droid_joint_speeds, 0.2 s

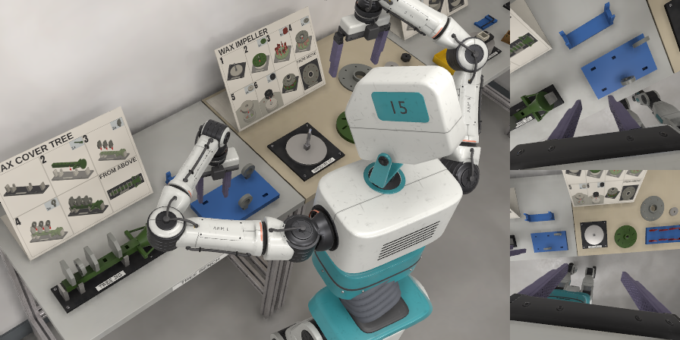R joints 142 21 -108 66 -46 112 -134, 435 -147 467, 0 0 -100, 0 -100 0, 128. L joints 99 67 -90 117 96 -95 44, 393 299 161, 0 0 -100, -13 -99 0, 64. Torso joints 365. Base. Camera -619 803 1631, 54 -34 -77, -46 -89 7

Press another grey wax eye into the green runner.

[0.00, 0.00, 0.00, -0.01, 0.00, 0.01, -0.01, 0.00, 0.01, -0.73, -0.06, 0.00, 0.01, 0.11, 1.42, 0.50, -0.003, 0.000, 0.000, 0.00]
